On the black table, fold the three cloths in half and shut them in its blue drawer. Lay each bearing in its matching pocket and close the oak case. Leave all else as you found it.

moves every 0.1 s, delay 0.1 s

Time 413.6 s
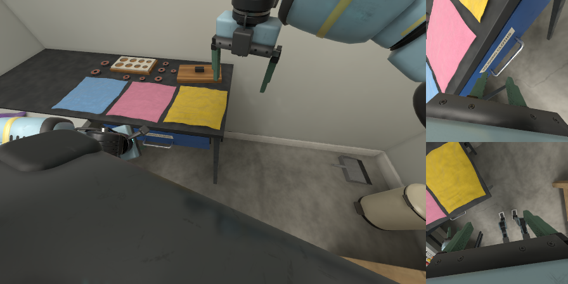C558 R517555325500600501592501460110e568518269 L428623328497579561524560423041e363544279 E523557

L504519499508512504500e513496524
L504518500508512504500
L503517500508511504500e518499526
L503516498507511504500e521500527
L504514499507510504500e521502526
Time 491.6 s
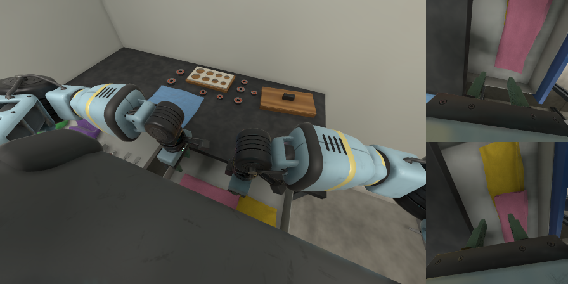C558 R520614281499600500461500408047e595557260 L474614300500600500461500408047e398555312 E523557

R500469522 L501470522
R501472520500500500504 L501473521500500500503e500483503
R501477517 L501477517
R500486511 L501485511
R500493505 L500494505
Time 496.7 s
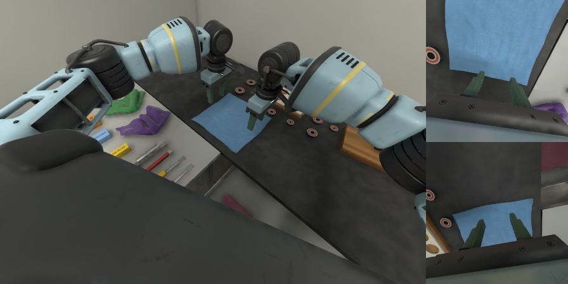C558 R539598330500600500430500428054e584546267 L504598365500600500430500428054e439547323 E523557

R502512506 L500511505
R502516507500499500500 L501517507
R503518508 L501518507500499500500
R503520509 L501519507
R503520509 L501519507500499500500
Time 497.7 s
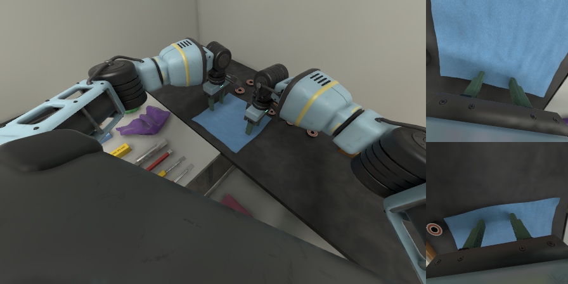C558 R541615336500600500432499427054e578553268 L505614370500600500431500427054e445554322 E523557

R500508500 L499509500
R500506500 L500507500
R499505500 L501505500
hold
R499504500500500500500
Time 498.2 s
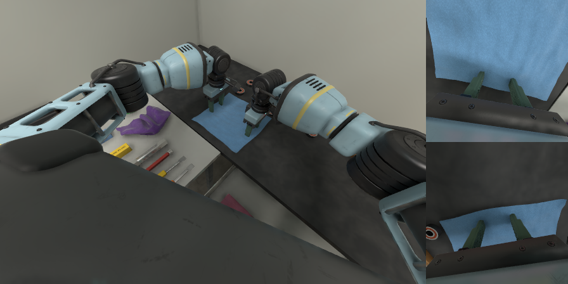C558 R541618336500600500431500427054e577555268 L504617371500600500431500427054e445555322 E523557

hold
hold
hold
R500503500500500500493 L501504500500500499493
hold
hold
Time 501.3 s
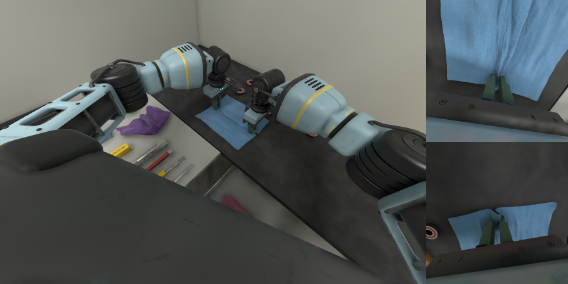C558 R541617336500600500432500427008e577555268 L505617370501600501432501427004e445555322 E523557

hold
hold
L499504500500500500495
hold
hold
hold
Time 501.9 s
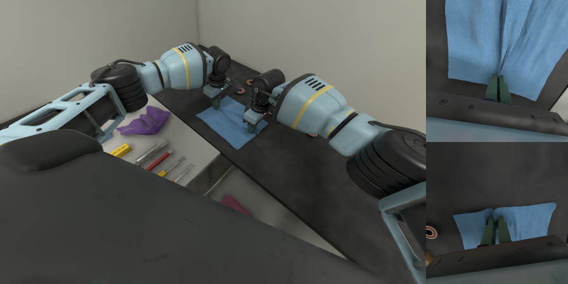C558 R541617336500600500432500427008e577555268 L505617370501600501431501427003e445555322 E523557

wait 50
R501502500 L499503500
R501501500 L499502500
R501500499 L499501500499500501500
R500498499 L499500500
R500496499 L500498500
R501495499500500500495 L500496500
R501493500 L500493500
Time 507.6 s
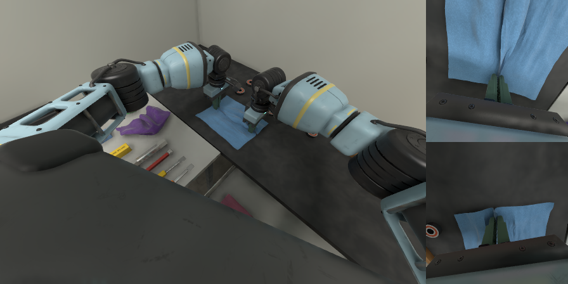C558 R541616335500600500432500427005e577554268 L505616370500600500431500427003e445555321 E523557

R500492500 L500491500
R499489499 L499488500
R499487499 L499486500
R500484500 L500484500e498488502
R500481499500501500500 L500482499
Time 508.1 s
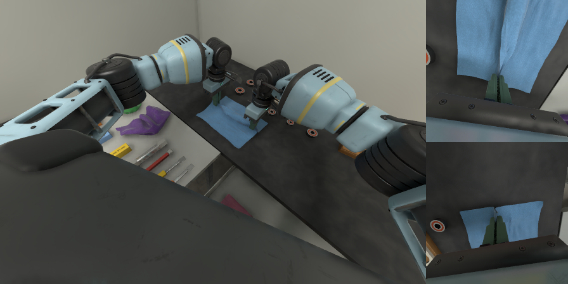C558 R541610335500600500432500427002e579551268 L504610370500600500431500427003e444553322 E523557

R500478499 L499478499
R499477499 L499477499
R499476499 L499476499
R499477498 L499477499500501500500
R499478498 L499477499
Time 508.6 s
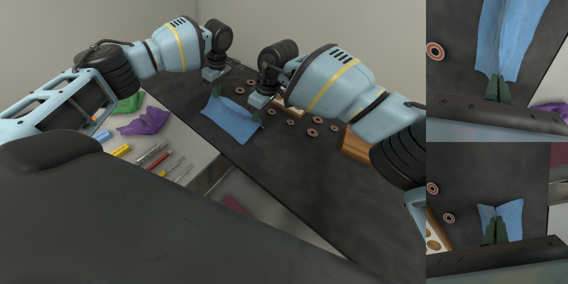C558 R540598335500600500431500427002e580545268 L504598369500600500431500427003e443546323 E523557

R499479498 L499479498
R499481498 L498481498
R498483497 L498483497
R497486493 L497486494
R495488489 L495487490
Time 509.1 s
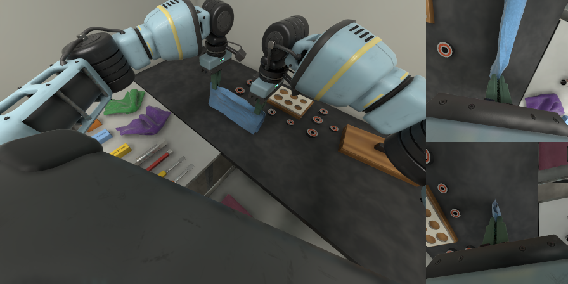C558 R540587333500600500431500428002e581540268 L503587368500600500431500428003e441542323 E523557

R494489485 L493489485
R493490482 L492490482
R493492483499500500500 L493492483e486496500
R494494486 L495493486e487495499
R497496492 L497497493
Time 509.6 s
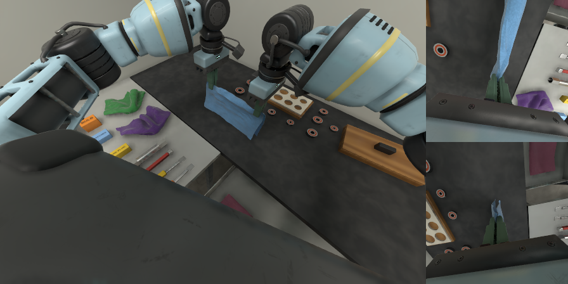C558 R536582325500600500431500428002e585537267 L500581360500600500431500428003e433540324 E523557

hold
L500500500
hold
hold
hold
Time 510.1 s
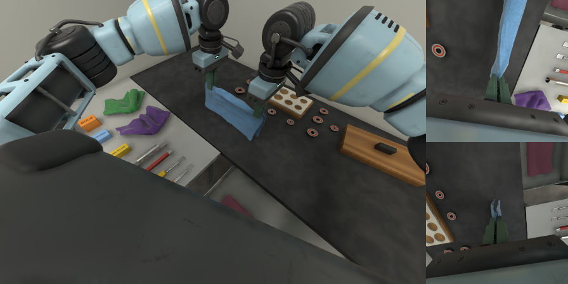C558 R535581323500600500431500428002e586537266 L499581358500600500431500428003e432539323 E523557

hold
hold
hold
hold
hold
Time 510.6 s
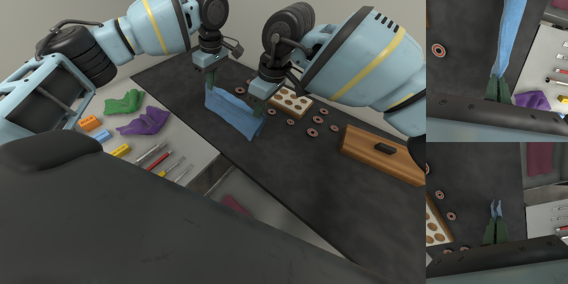C558 R535581323500600500431500428002e586537266 L499581358500600500431500428003e432539323 E523557

hold
hold
hold
hold
hold
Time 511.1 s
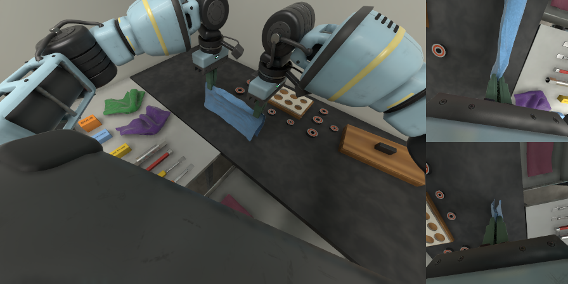C558 R535581323500600500431500428002e586537266 L499581358500600500431500428003e432539323 E523557

hold
hold
hold
B499500499
B493499494
B481498484
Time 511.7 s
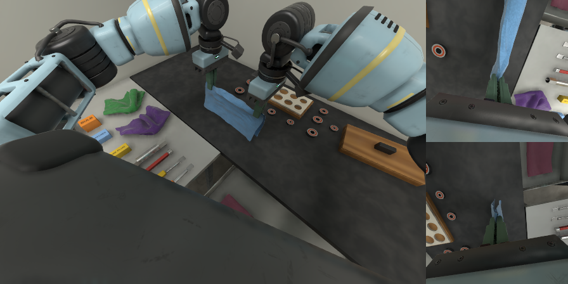C558 R535581323500600500431500428002e586537266 L499581358500600500431500428003e432539323 E523557

R500499498 B468497472
B456497461
B447497454
B441497449
B439497447
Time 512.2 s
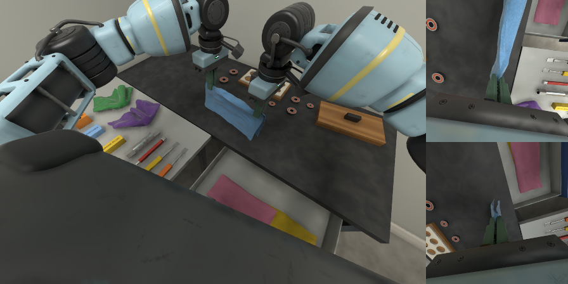C558 R535581323500600500431500427002e585537271 L499581358500600500431500428003e430539325 E523557

B439497447
B444496451
B451497457
B461497465
B472498475
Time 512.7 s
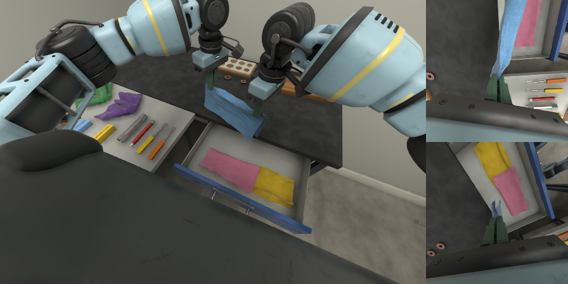C558 R535581324500600500431500427002e586537270 L499580358500600500431500428003e431539326 E523557

B485499486
hold
hold
hold
hold
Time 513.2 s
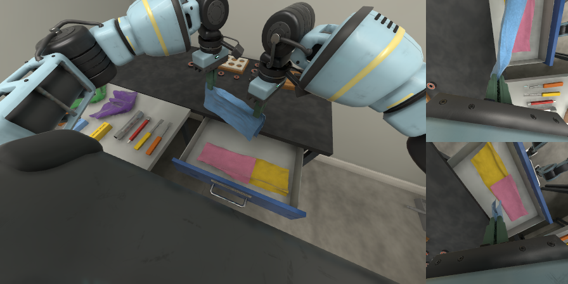C558 R535581323500600500431500427002e586537266 L499581358500600500431500428003e432539323 E523557

hold
hold
R500500501500501500500
R500500500
hold
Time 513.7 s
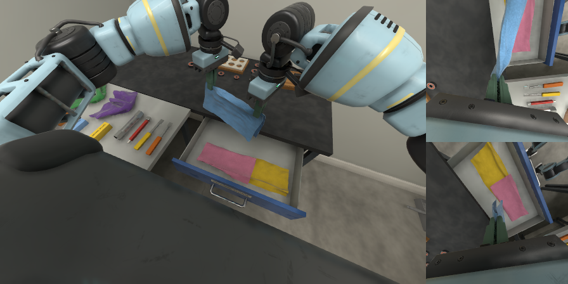C558 R535581324500600500431500428002e586537266 L499581358500600500431500428003e432539323 E523557

hold
hold
hold
hold
hold
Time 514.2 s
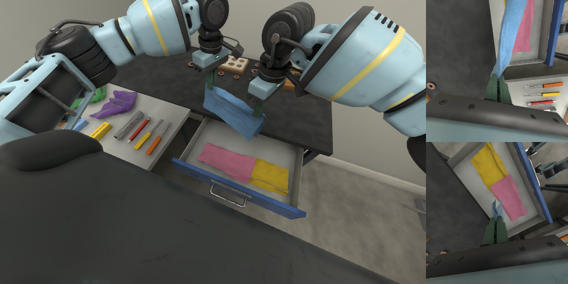C558 R535581323500600500431500428002e586537266 L499581358500600500431500428003e432539323 E523557

hold
hold
hold
hold
hold
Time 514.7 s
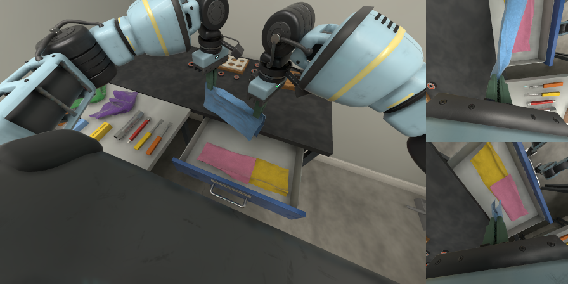C558 R535581323500600500431500428002e586537266 L499581358500600500431500428003e432539323 E523557

hold
hold
hold
hold
hold
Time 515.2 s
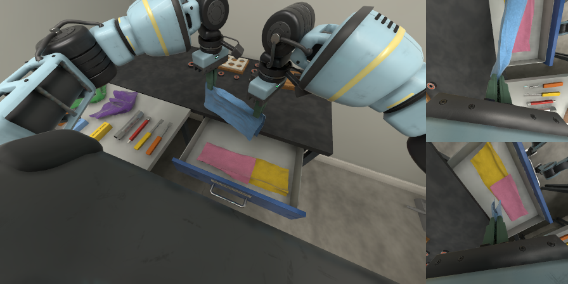C558 R535581323500600500431500428002e586537266 L499581358500600500431500428003e432539323 E523557

hold
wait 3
R506502499500498500500 L504502496500498500500
R513505499500495500500 L509505491500495500500
R520507498500493500500 L513506487500493500500
R523507497500491500500 L515507485500492500500
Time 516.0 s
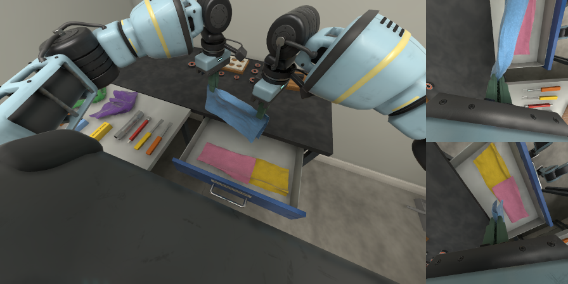C558 R539582323500600500435500424002e588538265 L502582356500600500435500424003e433540324 E523557

R524508497500490501500 L516508483500491500500
R526509497500490501500 L517509482499490500500
R527510497500490500500 L517510482499489500500
R527510497500490500500 L518510483500490500500
R524511497500491500500 L516511484500491500500
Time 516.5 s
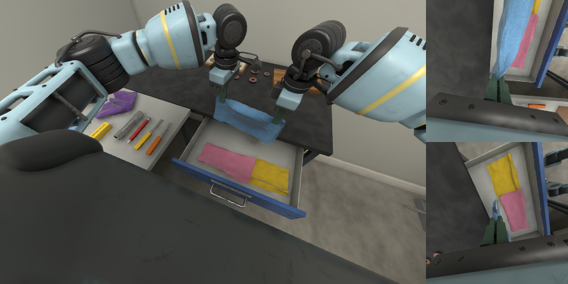C558 R553587321500600500450500414002e598540260 L511587346500600500450500413003e437543324 E523557

R522512498500492500500 L514512485500492499500
R517512498500494500500 L511512489500494499500e508503500
R513512499500496500500 L509512492500497500500
R510514499 L507514495500498500500
R507517500 L505517497
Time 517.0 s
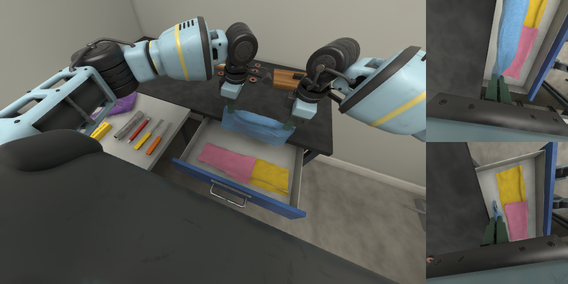C558 R563593320500600500460500408002e604544255 L517593340500600500460500409003e442545323 E523557

R505519500 L503519499
R504520500 L504520500
R504522500 L504522500
R504523500 L504523501
R503523500 L504524501
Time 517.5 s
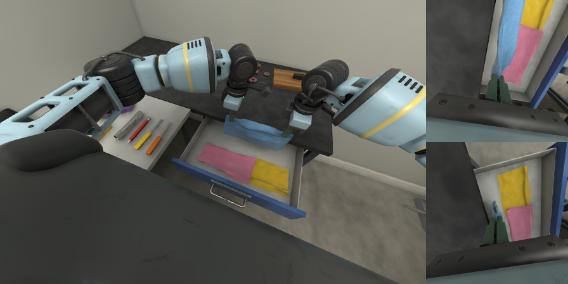C558 R566605320500600500460500408002e605549254 L519605340500600500460500408003e444551322 E523557

R502523500 L503522501
R502521500 L503520500
R502519499 L502518499
R501516497 L501517497
R500514496 L500514496e500504499
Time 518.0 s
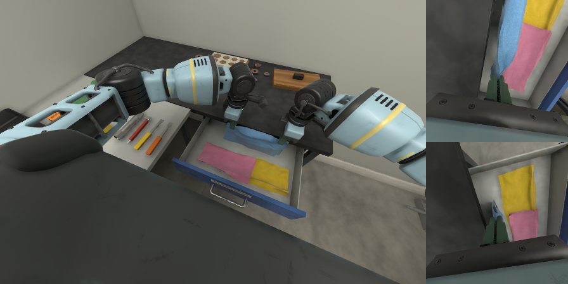C558 R567616320500600500460500408002e605555253 L521616340500600500460500408003e446557321 E523557

R498512494 L498512494
R496512492 L496512492
R495512490 L495512490
R495512490 L495511490
R496511490 L495511490
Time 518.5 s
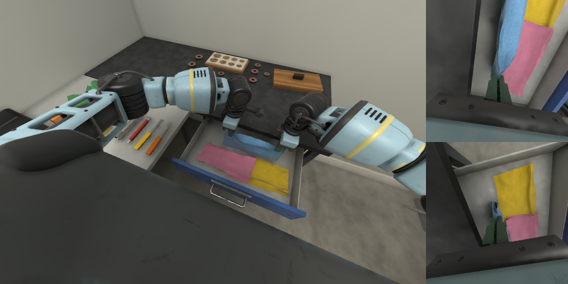C558 R565623316500600500460500408002e606558251 L519623336500600500460500408003e445560320 E523557

R496511489 L495512489499500500500
R495511488 L495511488
R494511487 L495510487
R494511487 L495511487
R495511487 L494511487
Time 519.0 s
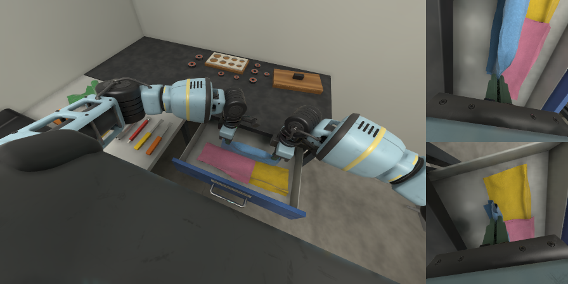C558 R562629310500600500460500408002e607562248 L517629330500600500460500408003e441564319 E523557

R495511487 L494510487
R495510487 L495510487
R495510488 L495510488
R495510489 L495509489e495502499
R496510489 L495510490
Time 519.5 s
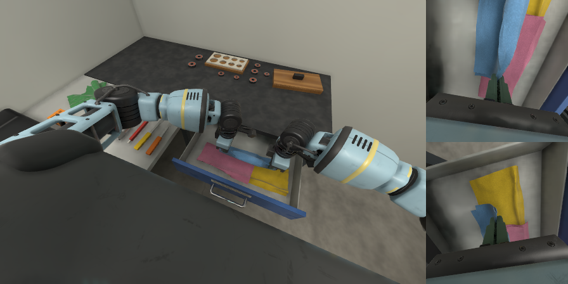C558 R560635303500600500460500408002e609565245 L514635323500600500460500408003e438568318 E523557

R496510490 L496510490
R496510490 L496510490
R496510491 L496510491
R496509492 L496509491
R496508492 L497509492
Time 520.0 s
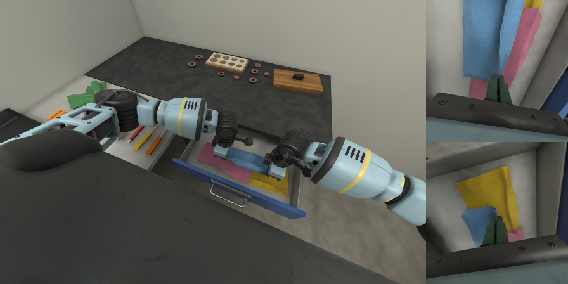C558 R557641298500600500460500408002e609568243 L511641318500600500460500408003e436570317 E523557

R497507493 L498507493
R498506495 L498505495
L499503497
R500501499
L500500500
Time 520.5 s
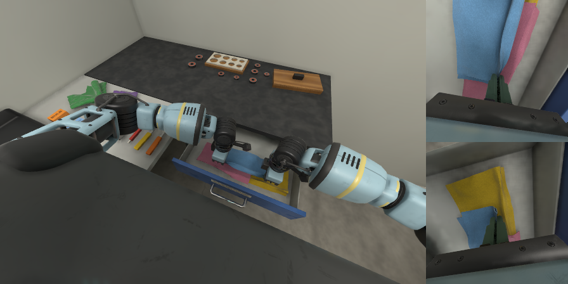C558 R556643295500600500460500408002e609570242 L510644315500600500460500408003e435572317 E523557

hold
R500500500500500500510 L500500500500500500510
R500500500500500500509 L500499500500500500508
R500499499500499500511 L500499500500500500516
L500499499
R499498499 L499498498500500500511
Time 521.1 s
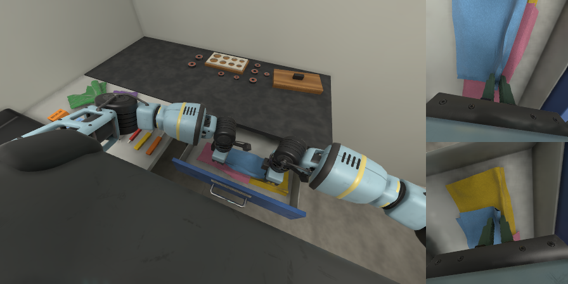C558 R556643295500600500460500408021e609570242 L510643315500600500460500408012e435572317 E523557

R498495497 L498496497
R498492495 L498492496
R498489494 L497489494
R498487494499501500503 L497487494
R498485495 L498485495
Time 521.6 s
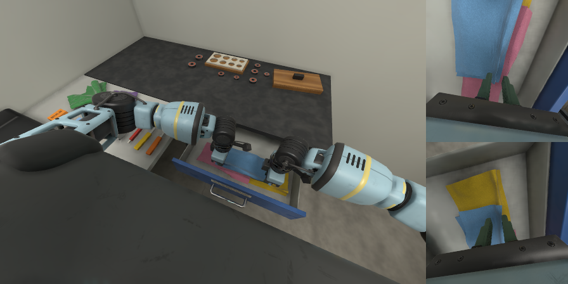C558 R555640293500600500461500408022e611569241 L509640313500600500460500408023e434571317 E523557

R498483496500500500500 L499483496
R498481496e504488502 L499481497
R498480496 L498479497
R496477496 L495477496e495487505
R492474496 L492475495e492485505
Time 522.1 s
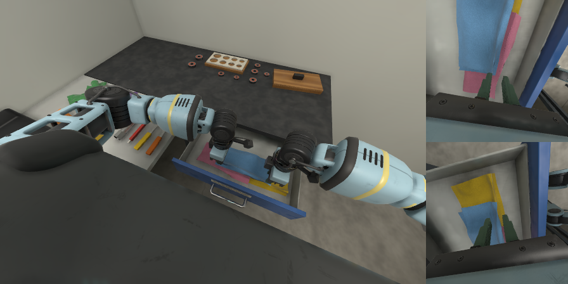C558 R554630290500600500460500408025e613564241 L508630311500600500460500408023e432567318 E523557

R489473495 L489473494
R487472494 L487472494
R489476494 L488476495
R491481496 L491481496
R494490498 L495490498
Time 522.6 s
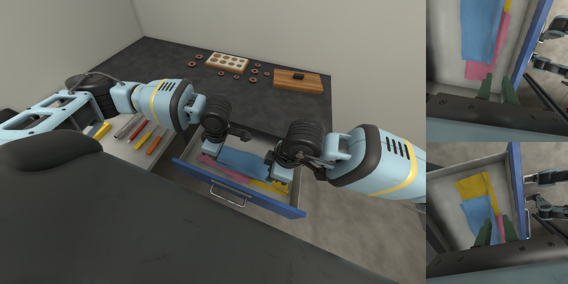C558 R549616287500600500460500408025e613558244 L502616307500600500460500408023e427560320 E523557

hold
R500500500 L500500500
hold
R499501499501500499496 L500500500500499500503
R494502494504500498500 L497497503500497500500
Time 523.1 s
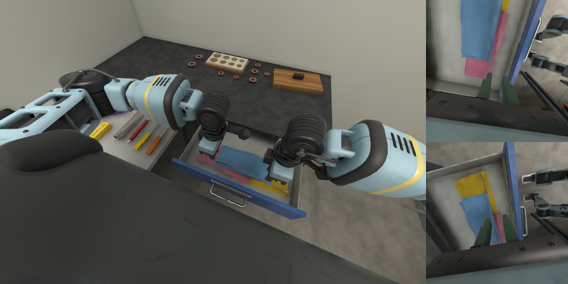C558 R547613287500600500460500408025e612557245 L501613307500600500460500408023e425558320 E523557

R488502489508500497493 L494493506500494500503
R483503484511500495500 L491490508500492500500
R480504481513500494497 L490488510500491500500
R478505480515500493500 L488486511500490500500
R478505481516499493496 L488486512500488500504
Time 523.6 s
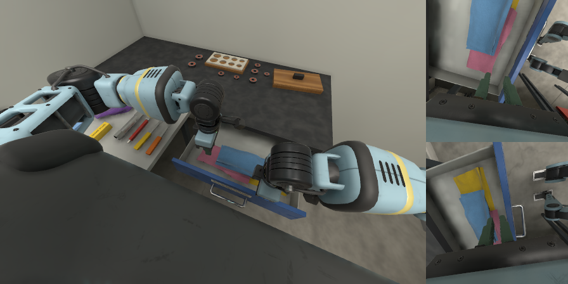C558 R539615279508598519461520410014e609559247 L497608311500600500473500404029e421556320 E523557

R479505483515499493500 L487485513500487500500
R480505487515500494500e470504521 L486484514500487500500
R481507491514500494500e466497524 L485483515500487500500
R482509494514500494500e462496524 L484483514500486501505
R482512497514500494500e457498522 L485483514500486501500
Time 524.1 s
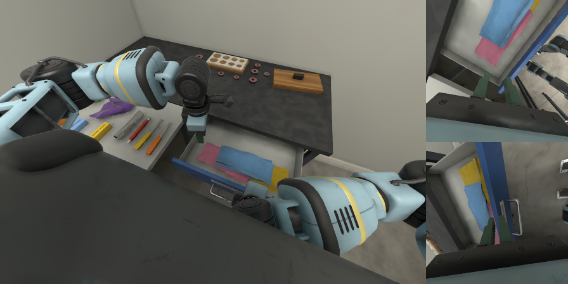C558 R527618272520587545466549420010e595563258 L489600318500600500497500400038e413552319 E523557

R482514498514500494496e453500520 L486482514500486500500
R482515500513500494500e452502516 L485483515500486500500
R483516501512500495495e454503512 L485484514500487500504
R487515502511500496500e460501508 L487485513500488500500
R491515502509500496500e467500506 L488486511500488500500
